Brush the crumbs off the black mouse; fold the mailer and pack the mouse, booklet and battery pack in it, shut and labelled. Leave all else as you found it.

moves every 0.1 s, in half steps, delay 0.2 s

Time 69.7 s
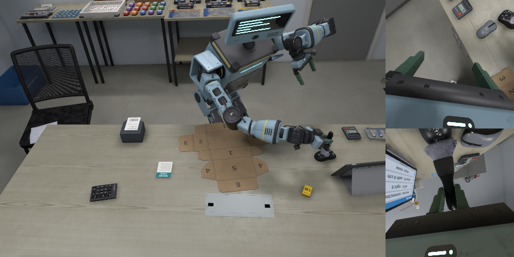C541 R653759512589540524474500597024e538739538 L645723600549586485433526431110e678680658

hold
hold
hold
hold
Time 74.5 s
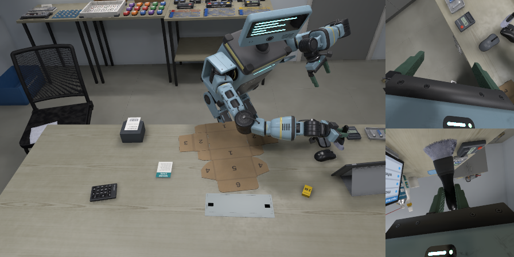C541 R670755518589540524474500597024e548739529 L663723594549586485433526431110e695680652

R496528505
R516528505
R521524505
R523520506
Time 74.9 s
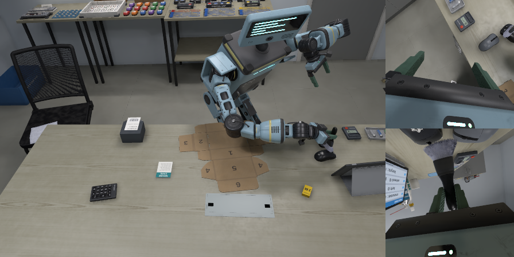C541 R660759519589540524474500596024e538742527 L662723593549586485433526431110e695680652

R524518508
R524514508
R526512507
R527510509
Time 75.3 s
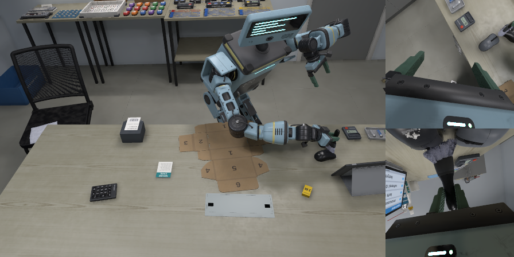C541 R665764521589540524474500596024e543745529 L662723593549586485433526431110e695680652

R527506509
R526502507
R524496508
R513468500
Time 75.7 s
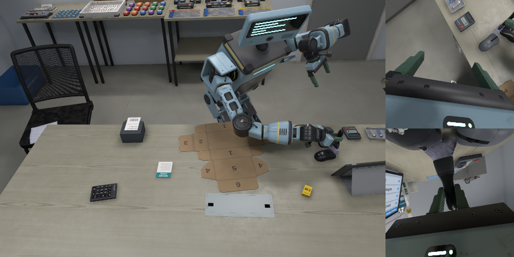C541 R671766522588540524474500596024e549745531 L663723593549586485433526431110e695680652

R497442490
R467456474
R445490468
R458522475
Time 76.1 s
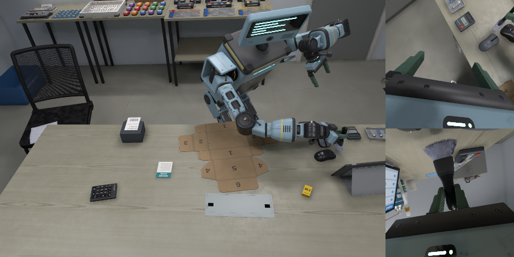C541 R674760522588540524474500596024e551742531 L663723593549586485433526431110e695680652

R486534485
R504528487
R509514478
R509504473
